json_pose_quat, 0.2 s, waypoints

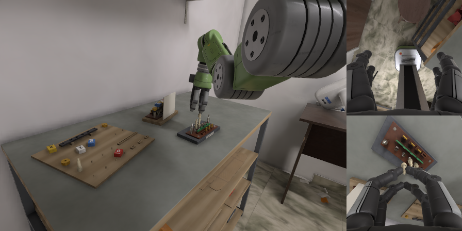R 196 -618 107, 10 2 -99, -18 98 1, 2, tips 18 -9 147, 18 10 147, -18 4 146, -18 -7 146. L 452 78 190, 0 0 -100, 0 -100 0, 126, tips 18 74 147, 18 -74 147, -18 -74 147, -18 74 147. Base. Camera 190 102 357, 13 -92 -37, -99 -16 6
{"right": {"position": [0.196, -0.618, 0.107], "rotation": [0.051, -0.088, 0.995, 0.008], "gripper": 0.002, "thumb": [0.018, -0.009, 0.147], "index": [0.018, 0.010, 0.147], "middle": [-0.018, 0.004, 0.146], "ring": [-0.018, -0.007, 0.146]}, "left": {"position": [0.452, 0.078, 0.190], "rotation": [0.000, 1.000, 0.000, -0.001], "gripper": 0.126, "thumb": [0.018, 0.074, 0.147], "index": [0.018, -0.074, 0.147], "middle": [-0.018, -0.074, 0.147], "ring": [-0.018, 0.074, 0.147]}, "base": [0.000, 0.000, 0.000]}

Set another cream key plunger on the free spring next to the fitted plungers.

{"right": {"position": [0.184, -0.621, 0.088], "rotation": [0.048, -0.086, 0.995, 0.005], "gripper": 0.000, "thumb": [0.018, 0.001, 0.143], "index": [0.018, -0.006, 0.140], "middle": [-0.018, -0.007, 0.141], "ring": [-0.018, 0.005, 0.141]}}
